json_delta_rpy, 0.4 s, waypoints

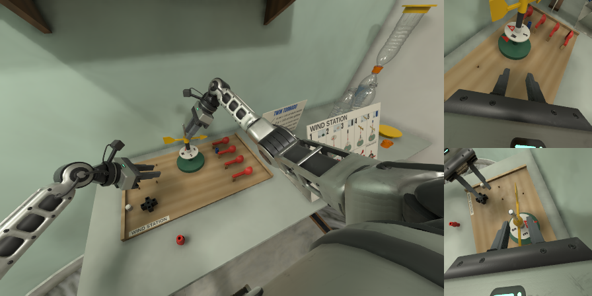R 605 -121 184, 9 64 -77, 99 -15 -1, 36. L 524 42 121, 29 -71 -64, -93 -38 0, 35. Base. Head -26 43. Camera 115 -36 547, 66 -32 -68, -43 -90 0

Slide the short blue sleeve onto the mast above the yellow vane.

{"right": {"position": {"x": 11.6, "y": -38.6, "z": 22.2}, "rotation": {"roll": 1.5, "pitch": -0.1, "yaw": -9.9}}, "left": {"position": {"x": -0.1, "y": -0.1, "z": 0.1}}, "base": {"forward": -0.1, "left": 0.0, "turn_left": 0.0}}
